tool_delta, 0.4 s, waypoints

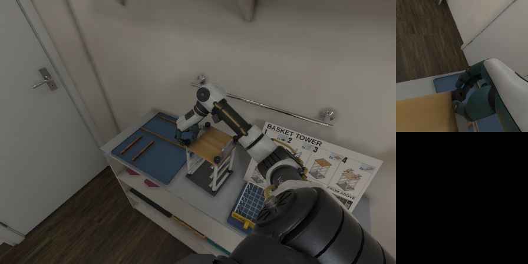R -41 532 516, 1 100 0, -98 1 -22, 21, tips 15 30 124, 24 68 125, 6 65 125, -10 40 66, -21 39 60. Base. Head -43 43. Camera 786, 0 68 73, 100 0 0

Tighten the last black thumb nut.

R500502499499501486483t501511496i499494499m500496498r500500497l500500497 B499500500 E500499
